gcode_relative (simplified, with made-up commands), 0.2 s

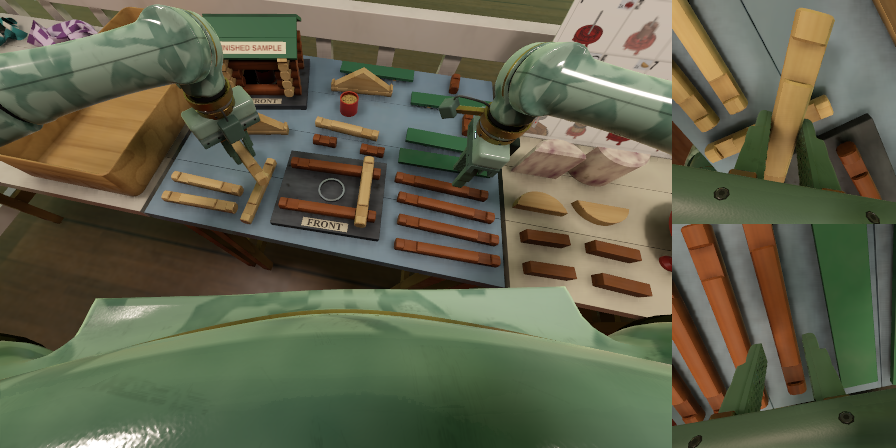R 416 -271 908, 0 0 -100, 96 -27 0, 33. L 467 187 924, 0 0 -100, 59 -81 0, 23. Base. Camera 134 -1 1324, 39 -1 -92, -3 -100 0

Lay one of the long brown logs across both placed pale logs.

T2 G91 G1 X-6.5 Y-18.8 Z2.7 A0.0 B0.1 C-7.9 S0.0
